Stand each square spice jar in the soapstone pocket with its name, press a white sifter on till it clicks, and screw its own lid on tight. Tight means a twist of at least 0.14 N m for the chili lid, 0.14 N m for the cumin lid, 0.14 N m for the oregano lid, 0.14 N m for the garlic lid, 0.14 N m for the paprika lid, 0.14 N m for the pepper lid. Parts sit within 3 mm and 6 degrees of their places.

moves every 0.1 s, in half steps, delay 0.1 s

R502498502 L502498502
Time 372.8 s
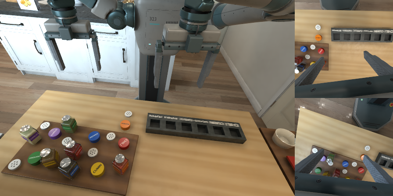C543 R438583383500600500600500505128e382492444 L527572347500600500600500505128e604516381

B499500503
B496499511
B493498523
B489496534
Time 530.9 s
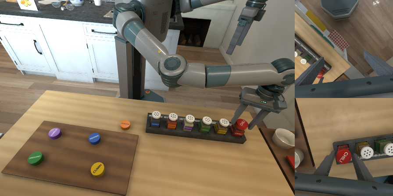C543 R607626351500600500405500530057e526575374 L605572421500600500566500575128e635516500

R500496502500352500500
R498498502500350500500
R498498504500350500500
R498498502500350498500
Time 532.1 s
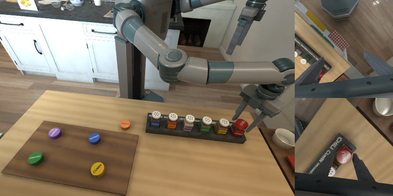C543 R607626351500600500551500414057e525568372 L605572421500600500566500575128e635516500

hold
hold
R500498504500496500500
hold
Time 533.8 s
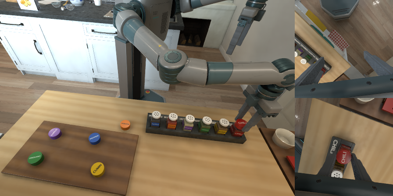C543 R607626351500600500497500400046e525569372 L605572421500600500566500575128e635516500

R498498502500652502500
R498498504500652502500
R498498504500652500500
R498498504500652500500
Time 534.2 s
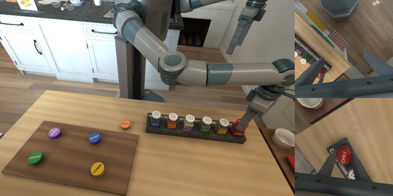C543 R607626351500600500424500436046e525571373 L606572421500600500566500575128e635516500

R498498504500652500500e514520512
R498498504500654502500
R498500504500654502500
R498500504500652502500
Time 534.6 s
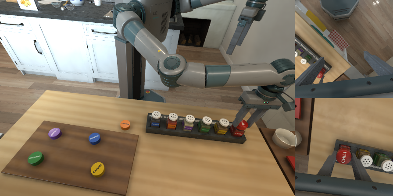C543 R607626351500600500401500514046e526574374 L605572421500600500566500575128e635516500

R498500504500648500500
R498500504500636500500
R498500502502618500500
R498500502502594500500
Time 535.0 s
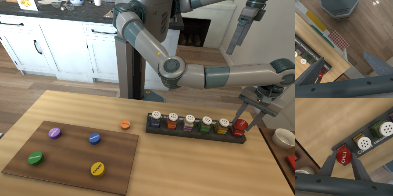C543 R607626351500600499441501581046e527576375 L605572421500600500566500575128e635516500

R498498502502570500500
R498498504500542500500
hold
hold
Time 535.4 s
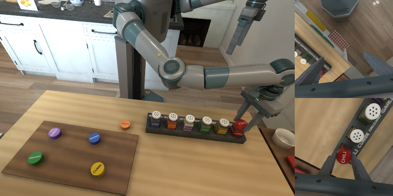C543 R607627351500600500474500596046e527578375 L606572421500600500566500575128e635516500

hold
hold
R498498504502502500514
hold
hold
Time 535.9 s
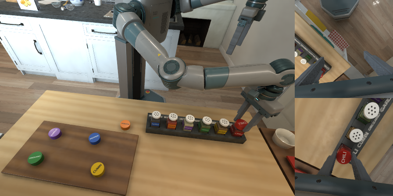C543 R607627351500600500475500597051e527578375 L605572421500600500566500575128e635516500

hold
hold
R496482502498494500500
R492460500498482500500
